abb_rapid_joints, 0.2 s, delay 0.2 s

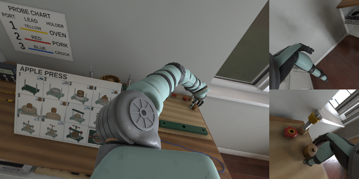R joints 128 139 98 49 -103 -29 -6, -371 -680 833, 0 0 -100, -87 -50 0, 58, tips 13 4 105, 18 75 105, 3 75 105. L joints -15 92 49 125 115 -93 62, 394 396 1073, 0 0 -100, -100 0 0, 81, tips 13 10 103, 18 -89 104, 3 -89 105. Torso joints 210. Base. Head -85 38. Camera 84 -87 1344, -3 -78 -62, -98 -9 16
T_ROB_R: MoveAbsJ [127.7,139.0,97.6,49.4,-102.7,-28.9,-5.9], vmax, fine, tool0;
T_ROB_R: g_MoveTo 58.3;
T_ROB_R: Set_thumb [12.6,3.9,104.5];
T_ROB_R: Set_index [18.0,74.7,105.3];
T_ROB_R: Set_middle [3.2,74.8,105.4];
T_ROB_L: MoveAbsJ [-15.1,92.0,48.8,124.9,114.6,-92.6,61.5], vmax, fine, tool0;
T_ROB_L: g_MoveTo 80.6;
T_ROB_L: Set_thumb [12.7,10.3,103.3];
T_ROB_L: Set_index [17.8,-89.0,104.3];
T_ROB_L: Set_middle [3.5,-89.5,105.3];
Set_torso [210.0];
Set_base [0.0,0.0,0.0];
Set_head [-85.0,38.0];

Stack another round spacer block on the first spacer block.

T_ROB_R: MoveAbsJ [127.8,139.1,97.7,49.4,-102.6,-28.5,-6.2], vmax, fine, tool0;
T_ROB_R: g_MoveTo 50.3;
T_ROB_R: Set_thumb [12.6,8.9,104.5];
T_ROB_R: Set_index [18.1,69.7,105.3];
T_ROB_R: Set_middle [3.2,69.8,105.4];
Set_base [-0.1,0.0,0.0];
Set_head [-84.9,38.0];
